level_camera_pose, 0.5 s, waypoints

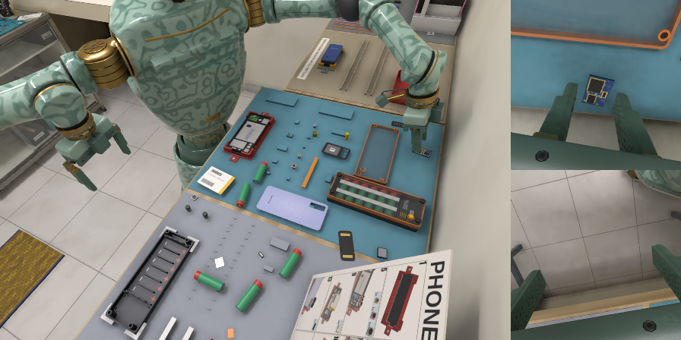R -399 510 452, 0 100 1, 42 -1 91, 110. L 375 576 536, 24 96 -14, 56 -2 83, 38. Base. Camera 610, -7 77 63, 100 9 0
R400628363500600501542499591110 L594644384524596486556498583038 B500500500

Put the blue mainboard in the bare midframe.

L595650384523596485558499581038
